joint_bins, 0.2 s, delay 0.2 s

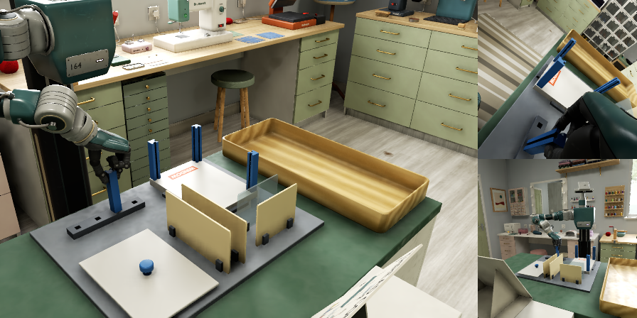R joints 79 70 -89 117 108 -56 -47, 423 -159 125, 0 0 -100, 10 100 0, 7, tips 15 30 124, 16 59 126, 7 44 71, -10 40 62, -21 39 56. Torso joints 718. Base. Camera 1194 -665 650, -55 69 -47, 77 63 3

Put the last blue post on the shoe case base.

132 129 132 130 131 123 131 0 128 128 128 128 128 128 128 128 126 128 129 126 128 128 127 128 128 128 128
